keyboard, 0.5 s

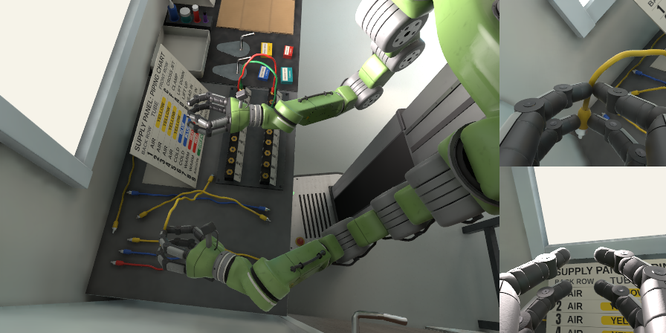R -130 684 436, -99 -12 -6, -7 10 99, 22, tips 19 -19 147, 18 19 147, -18 19 147, -18 -19 147. L -170 698 109, -86 35 37, 50 62 60, 0, tips 19 16 145, 18 1 144, -18 -9 145, -18 12 146. Base. Camera 1776, 3 92 39, 100 -3 0

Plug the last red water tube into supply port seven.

R> a3 r1 w2 x1 L> a19 r58 w29 i15 q13 j8
